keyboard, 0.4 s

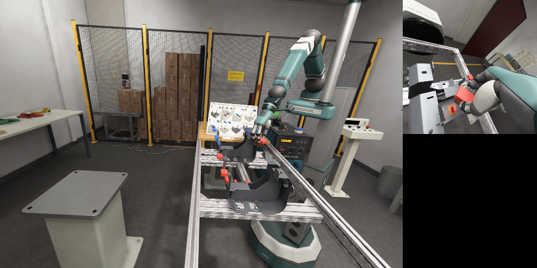R 293 274 738, 4 100 -4, -81 0 -59, 25, tips 15 26 124, 22 65 126, 4 67 125. Base. Camera 517, 2 34 94, 100 -5 0

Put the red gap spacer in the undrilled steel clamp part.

> d11 r2 s12 q1 x15
